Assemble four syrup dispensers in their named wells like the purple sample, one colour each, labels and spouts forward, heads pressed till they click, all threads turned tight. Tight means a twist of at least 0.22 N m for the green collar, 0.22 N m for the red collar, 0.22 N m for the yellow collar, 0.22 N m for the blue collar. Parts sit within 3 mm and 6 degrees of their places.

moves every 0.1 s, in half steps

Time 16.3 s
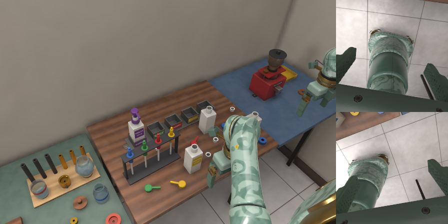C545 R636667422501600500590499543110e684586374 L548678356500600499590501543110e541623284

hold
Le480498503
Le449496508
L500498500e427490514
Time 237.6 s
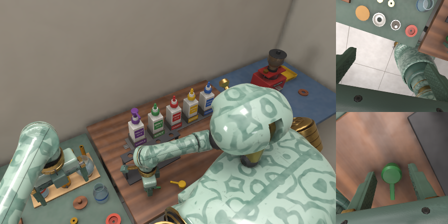C545 R485745383500600500474500597052e553692409 L432668339500600500579500561110e426632270

R500516500
hold
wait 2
R502498500500500500470
hold
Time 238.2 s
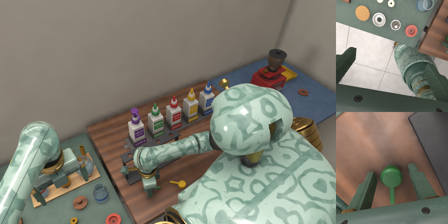C545 R485747383500600500474500597050e553693408 L432668339500600500579500561110e426632270

hold
hold
R500488500500502500500
R500468500500504500500
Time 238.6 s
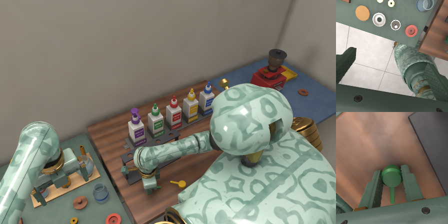C545 R485746383500600500475500597030e553693408 L432668339500600500579500561110e426632270

R500434502500514500500e490476517
R501398504500530498500
R501378514500544498500
R504374532500554498500
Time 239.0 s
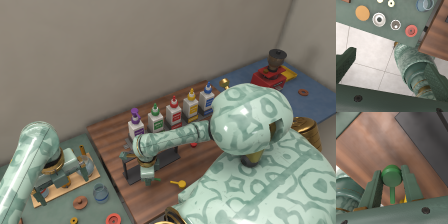C545 R485726385500600500495500600030e550683415 L432668339500600500579500561110e426632270

R505382556500562498500
R505394579500566498500e510408557
R507408597498566500500
R508424609500562500500
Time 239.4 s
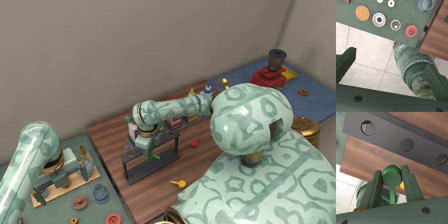C545 R486703401500600500541500591030e552663428 L432668339500600500579500561110e426632270

R506440618500558500500
R506454624500550500500e527458528
R508464628500536500500e523474519
R509474630502518500500e515484511
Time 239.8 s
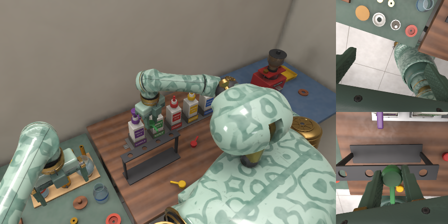C545 R487693428500600499572501570030e558653435 L432668339500600500579500561110e426632270

R507482632e505488503
R507494630e491494496
R507502612e484496492
R505508579e483498490
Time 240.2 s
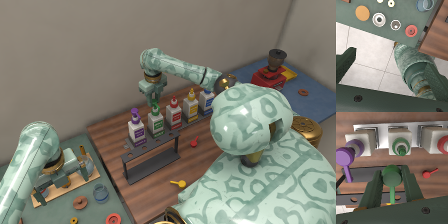C545 R489691455500600499574501568030e556651434 L432668339500600500579500561110e426632270

R503506545
hold
hold
hold
